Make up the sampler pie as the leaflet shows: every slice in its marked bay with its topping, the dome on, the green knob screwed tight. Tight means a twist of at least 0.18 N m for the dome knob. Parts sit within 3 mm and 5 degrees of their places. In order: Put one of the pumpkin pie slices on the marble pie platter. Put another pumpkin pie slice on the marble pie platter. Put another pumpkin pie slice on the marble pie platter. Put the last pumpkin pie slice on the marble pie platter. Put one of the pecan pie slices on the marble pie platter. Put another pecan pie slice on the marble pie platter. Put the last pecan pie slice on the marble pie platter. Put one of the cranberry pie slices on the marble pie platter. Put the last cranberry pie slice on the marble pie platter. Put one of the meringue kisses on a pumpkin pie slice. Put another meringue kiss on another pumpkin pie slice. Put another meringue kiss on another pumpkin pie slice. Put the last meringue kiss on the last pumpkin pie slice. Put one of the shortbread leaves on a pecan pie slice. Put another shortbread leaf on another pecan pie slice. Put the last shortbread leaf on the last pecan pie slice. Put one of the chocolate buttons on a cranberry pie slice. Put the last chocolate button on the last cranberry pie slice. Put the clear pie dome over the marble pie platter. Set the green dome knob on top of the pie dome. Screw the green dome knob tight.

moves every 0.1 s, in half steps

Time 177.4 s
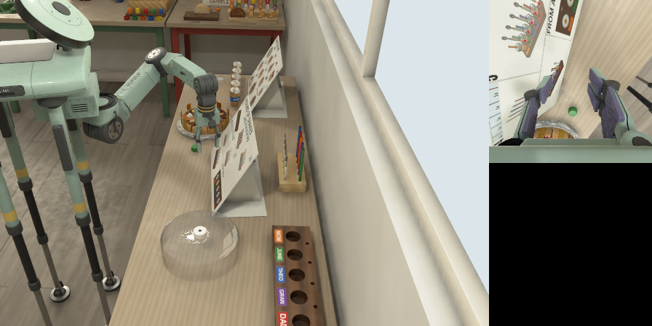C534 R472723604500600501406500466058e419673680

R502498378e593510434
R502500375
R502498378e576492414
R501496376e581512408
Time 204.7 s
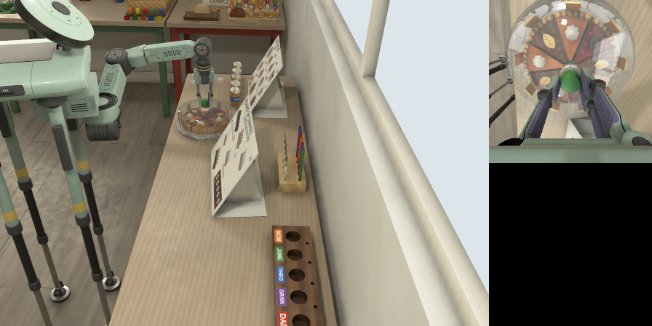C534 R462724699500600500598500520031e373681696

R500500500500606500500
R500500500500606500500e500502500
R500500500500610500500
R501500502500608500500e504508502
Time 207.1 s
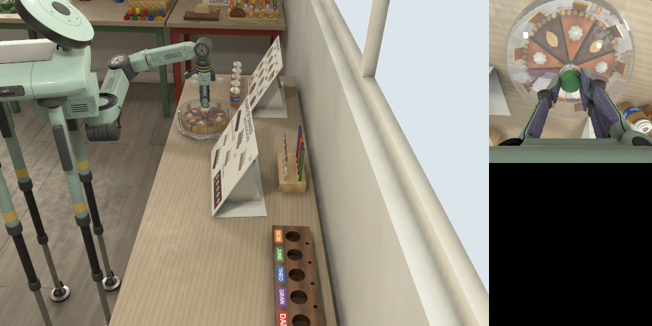C534 R462724699500600500489500599031e375688698

hold
hold
R499500498498500501511
hold
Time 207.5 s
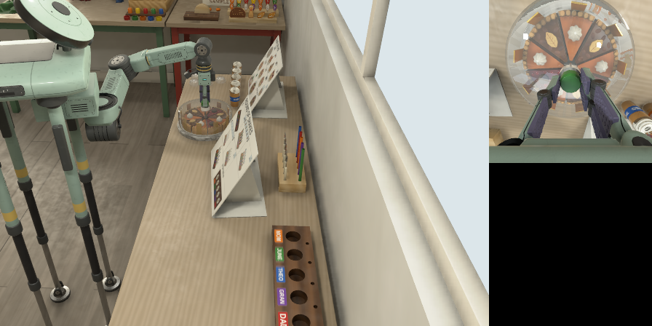C534 R462724699500600500490500599034e375688698

R499500498500498500500
R500500500
R501500502500492500500e498486497
R500500500500452500500e489456489
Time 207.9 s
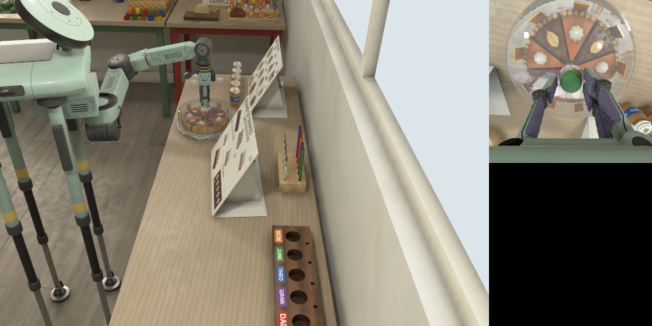C534 R462725699500600500482500598042e375687698

R500498500500406500500
R500498500500386500500
R500500500500384500500
R498500501500384500500
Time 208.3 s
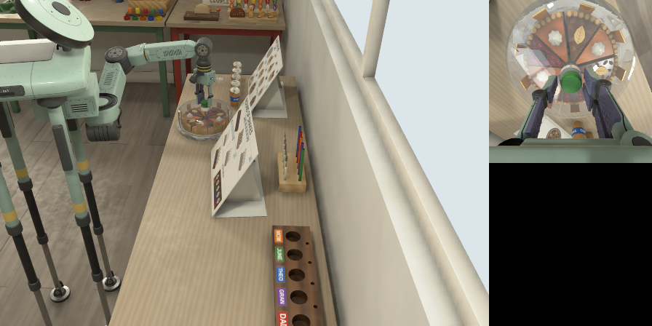C534 R462724699500600500414500552042e373679695

R498500501500382500500
R500500500500384500500
R502500499500386500500e497482492
R500500500500384500500e498494497
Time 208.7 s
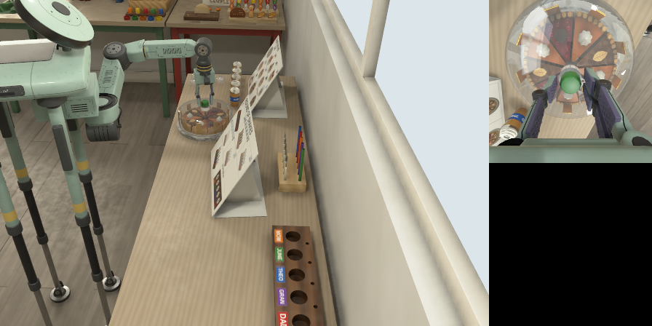C534 R462725699499600500406499466042e372673693

R500500500502384499500e498508504
R500500500502384499500
R500500500500384500500e498504501
R500500500500384500500
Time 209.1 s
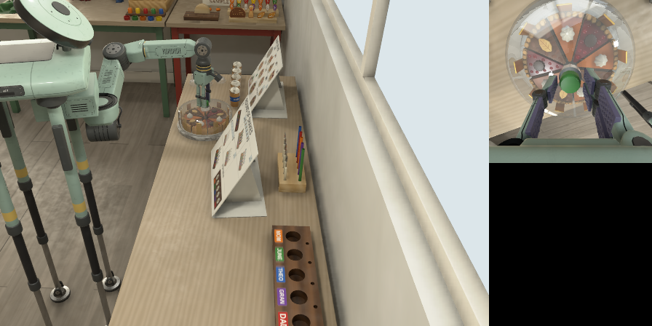C534 R462724699500600500456500410042e372673693

R500500500500382500500e502508503
R500498500500382500500
R500500500500386500500e498504501
R500500500500384500500e500506503
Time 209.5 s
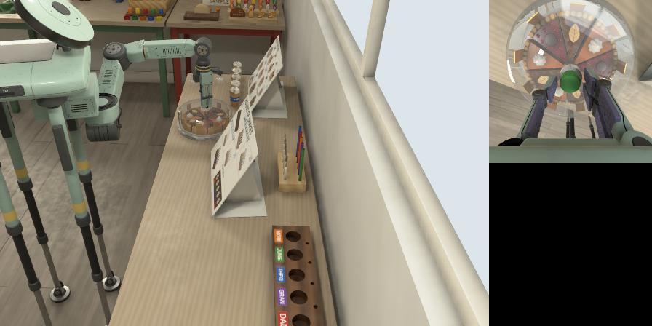C534 R462724699500600500542500409042e372674693

R502500499500384500500e499498498
R500500500500384500500e500500500
R500500500500384500500
R500500500500382500500e498502501
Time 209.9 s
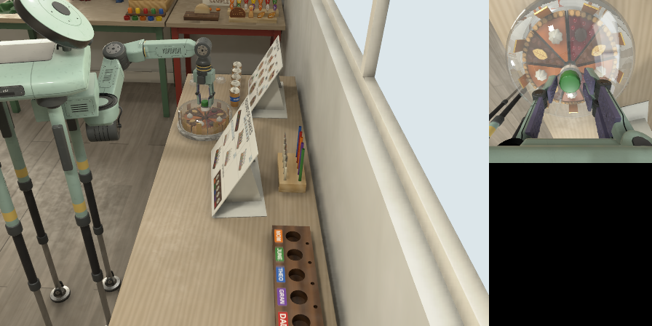C534 R462724699500600500597500474042e372673693

R500500500500382500500e500500500
R500500500500384500500e502508503
R500500500500384500500e500500500
R500500500500384500500e501486494
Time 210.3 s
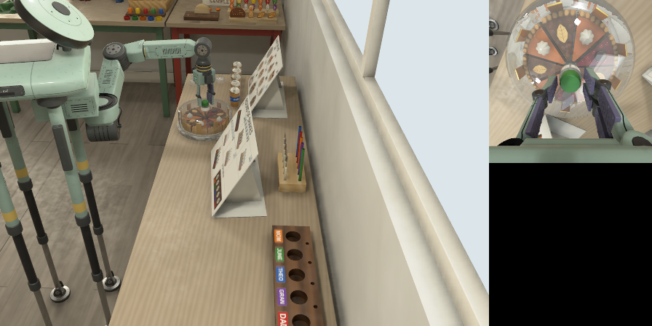C534 R462725699500600500573500568042e372674693

R500500500500390500500e500498500
R500500500500434500500
hold
hold
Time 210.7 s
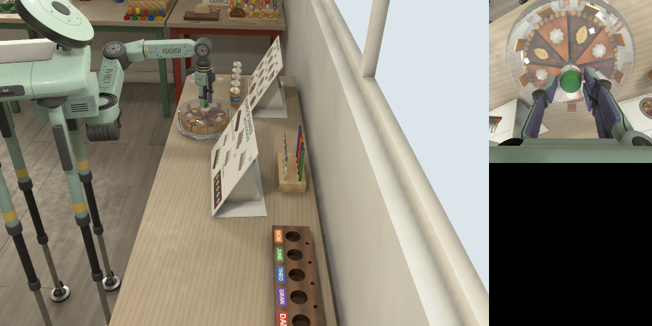C534 R462725699500600500540500592042e372673693

hold
R500500500500500500481
hold
hold
hold
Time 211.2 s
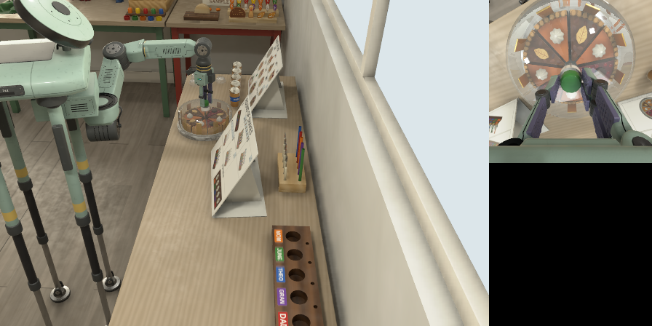C534 R462724699500600500540500592033e372673693

hold
hold
hold
hold
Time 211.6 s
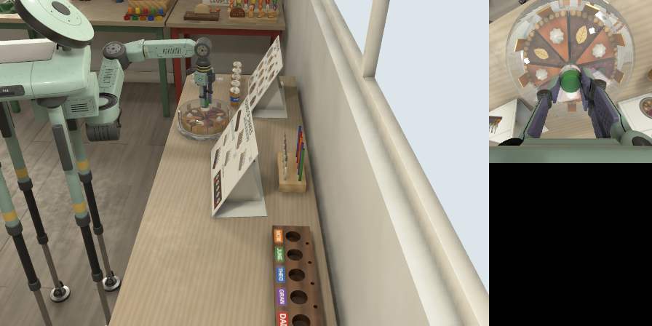C534 R462724699500600500540500592032e372673693

R500500500500526500500
R500500500500574500500e503526510
R500500500500606500500
R500500500500614500500
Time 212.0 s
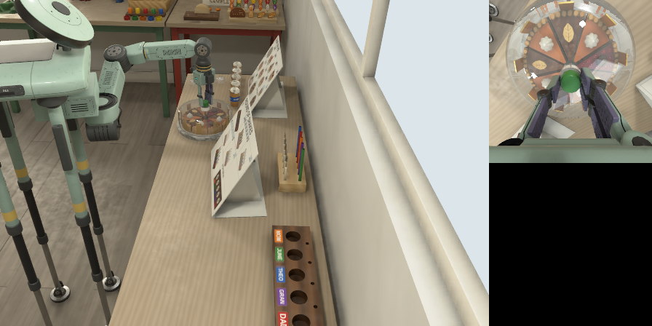C534 R462724699500600500578500563032e372677695

R500500500500616500500
R500500500500614500500
R500500500500616500500
R501500502500616500500e500502500
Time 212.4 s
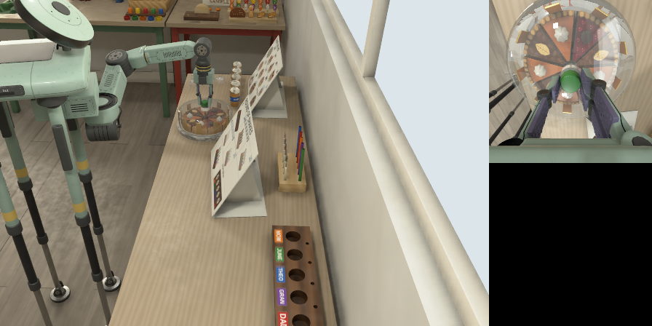C534 R462725699500600500598500479032e373683697

R503500500500614500500
R503500500500614500500e501506502
R503500500500616500500e499494498
R502500499500616500500
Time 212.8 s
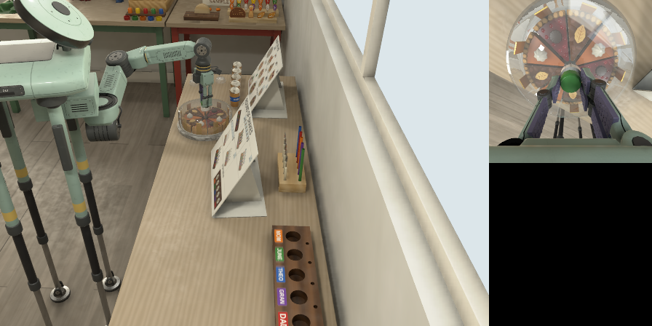C534 R461725699500600500546500411032e373683697

R502500499500614500500e502494499
R502500499500616500500e500492497
R502500499500616500500
R502500499500616500500e502496499
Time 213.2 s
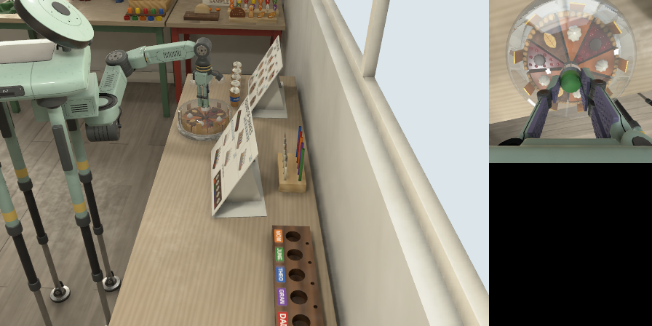C534 R461725700500600500461500408032e373684697

R503500498500618500500
R502500499500614500500e504506502
R500500497500616500500e500490497
R500500497500618500500
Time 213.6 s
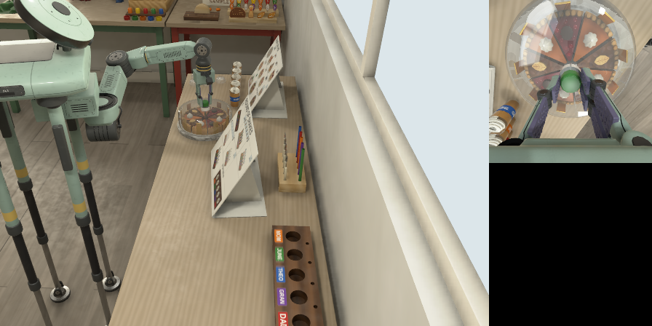C534 R462725700500600500404500472032e373683697

R500500497500616500500e504506502
R500500497498616501500e502496499
R500500497498616501500
R500500497500614500500e505512504
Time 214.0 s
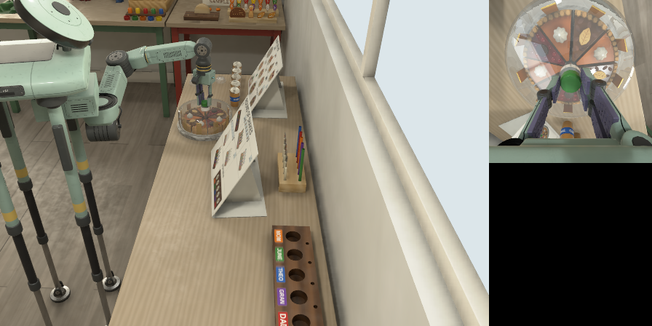C534 R462725700500600500417500556032e374684697

R499500498500616500500
R499500498500616500500e499494498
R499500498500590500500
R499500498500542500500
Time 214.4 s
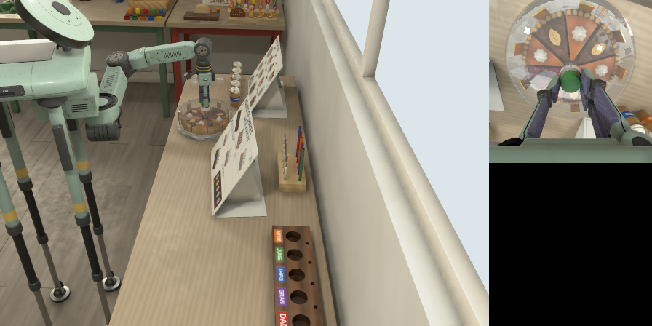C534 R462725699500600500485500599032e374684697

hold
hold
R500500500500500500510
hold
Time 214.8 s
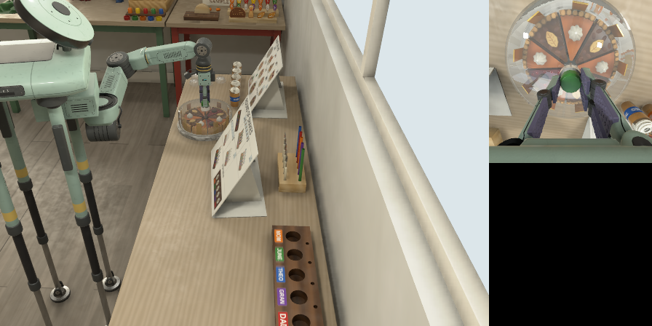C534 R462725699500600500488500599032e374685697

hold
hold
R500500500500492500500
R500500500500452500500
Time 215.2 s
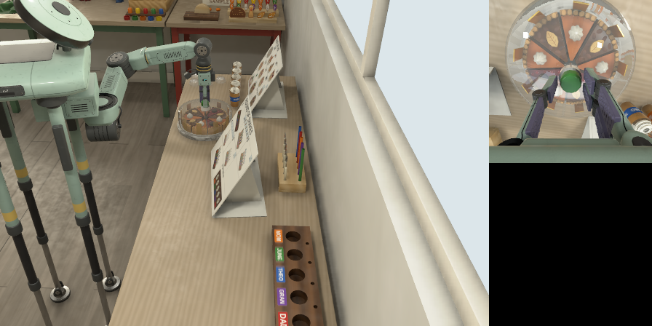C534 R462725699500600500486500599042e374685697

R500500500500410500500
R500500500500390500500e496468491
R500500500500386500500
R500498500500386500500
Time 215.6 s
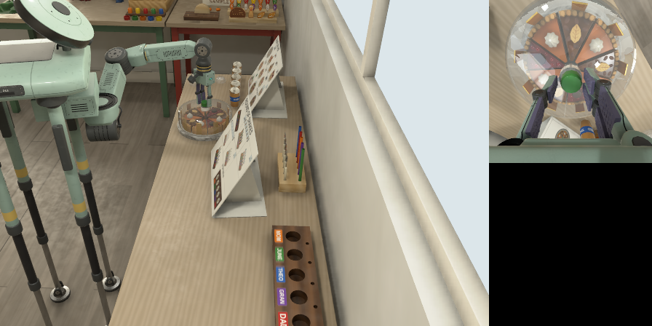C534 R462725699500600500421500562042e373679695

R500498500500386500500
R498500501500386500500
R500500500499384498500e498492497
R500500500500386500500
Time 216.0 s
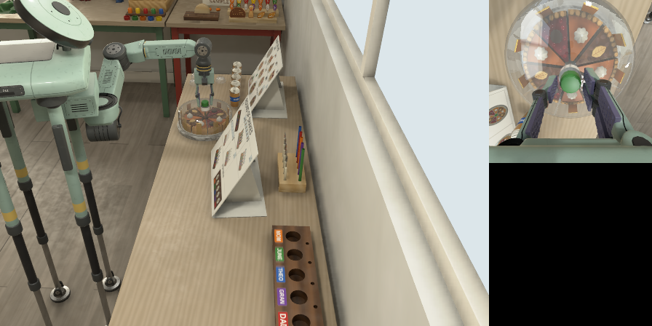C534 R462725699500600500402500479042e372674694

R500500500500386500500e501504502
R500500500500388500500
R500500500500394500500e499498498
R500498500500434500500
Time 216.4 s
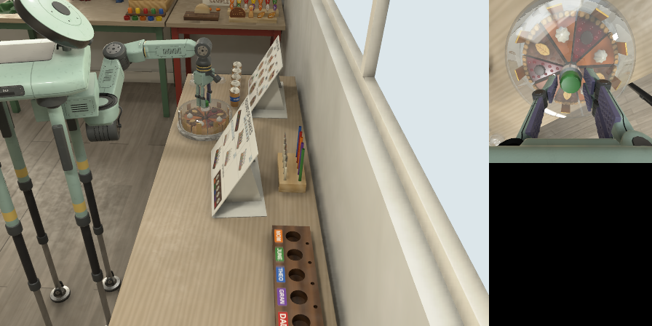C534 R462725699500600500451500413042e372673693

hold
R500500500500496500500
hold
hold
R500500500500500500481
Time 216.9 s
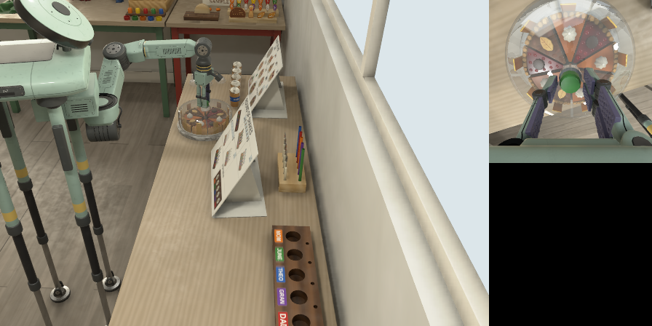C534 R462725699500600500461500408042e372673693

hold
hold
hold
hold
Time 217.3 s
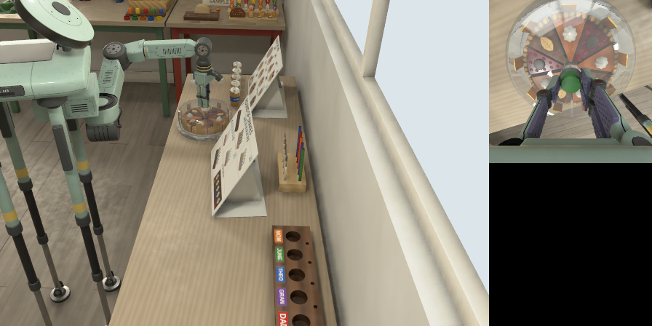C534 R462725699500600500461500408032e372673693

hold
R499500498500508500500
R499500498500548500500
R499500498500590500500
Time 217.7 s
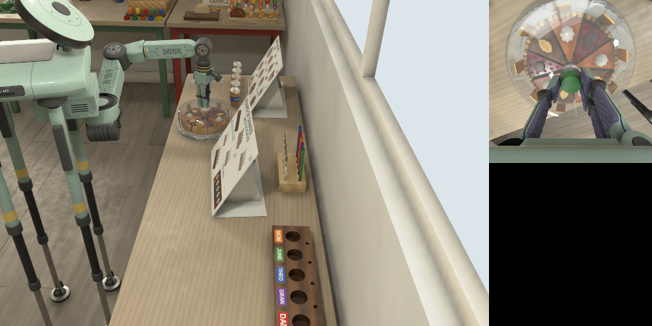C534 R462725699500600500447500415032e372674694

R499500498500606500500
R499500498500610500500
R500500500500610500500
R500500500500610500500
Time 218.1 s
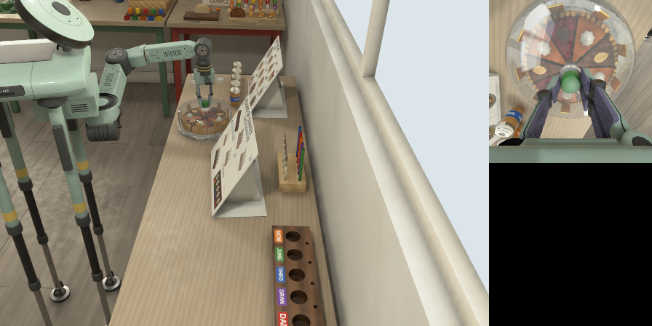C534 R462725699500600500402500482032e373681696

R500500500500612500500e504516505
R500500500500602500500e499494498
R500500500500564500500
R500500500500524500500
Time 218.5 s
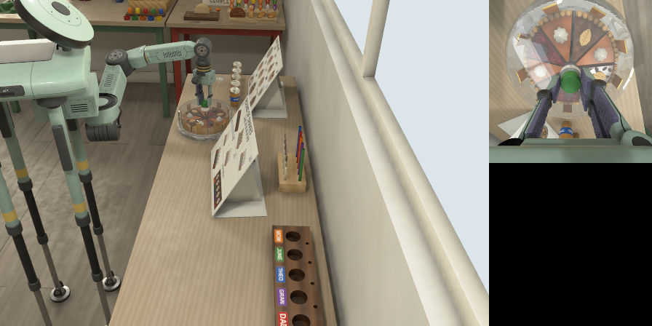C534 R462725699500600500412500548032e373682696

hold
hold
R500500500498502501518
hold
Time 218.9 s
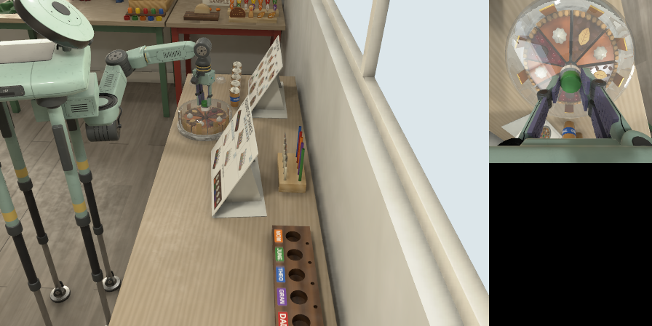C534 R462725699500600500413500549032e373683696

hold
hold
hold
hold
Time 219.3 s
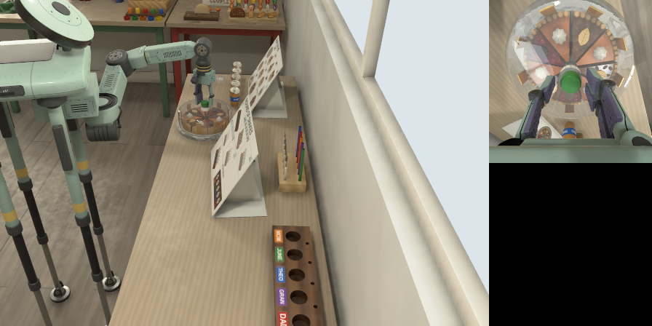C534 R462725699500600500413500550050e373683697

R500496500
R500480500
R498456497
R485432484
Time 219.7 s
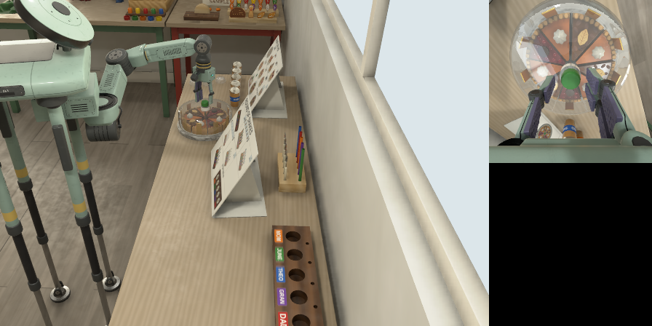C534 R462720699500600500413500550050e374680696

R467416467
R452420451
R445436444
R454456452
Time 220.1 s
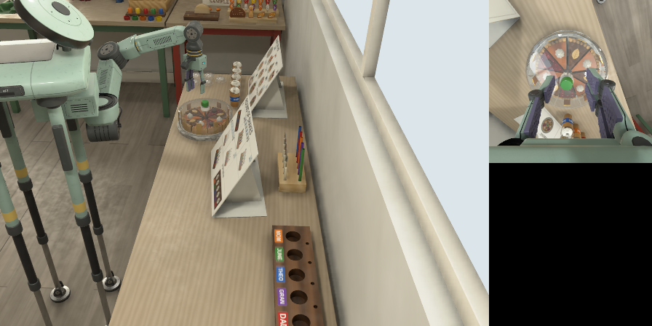C534 R452703689500600500413500550050e367672692

R467474467
R483490485e494506502
hold
hold
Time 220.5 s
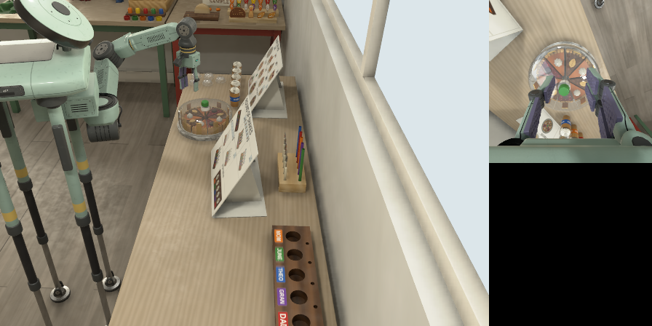C534 R448700685500600500413500550050e364672692

hold
hold
hold
hold
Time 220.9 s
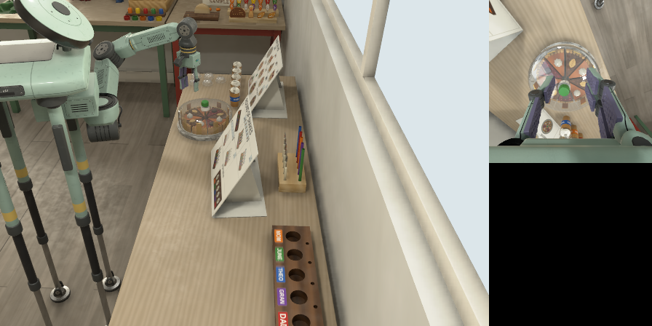C534 R448700685500600500413500550050e364672692

hold
hold
hold
hold
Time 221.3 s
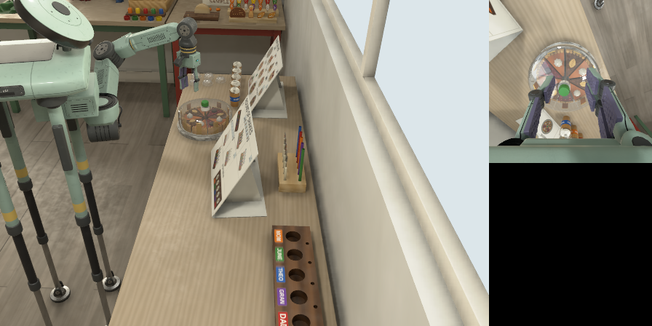C534 R448700685500600500413500550050e364672692

done
